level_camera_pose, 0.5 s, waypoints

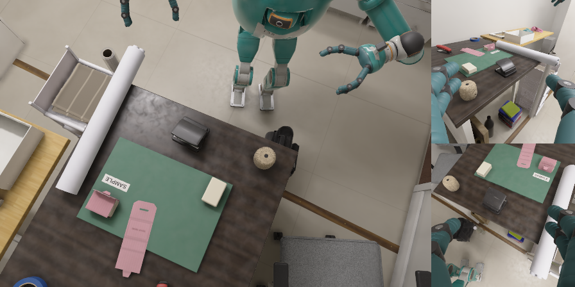R -166 683 545, 9 73 -67, -99 2 -11, 111, tips 0 -65 146, 12 63 147, -12 63 147. L 361 799 452, -94 14 -30, -31 0 95, 111, tips 0 65 146, 12 -63 147, -12 -63 147. Base. Camera 1919, 1 96 27, 100 -1 0
R458671386509573433401502489111t500500500i500500500m500500500 L590700363406514470469500595111t500500500i500500500m500500500 B500500500

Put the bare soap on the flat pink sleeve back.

R472685363504573432400500494088t500512500i500487500m500487500 L589709346421537451445492583088t500488500i500513500m500513500
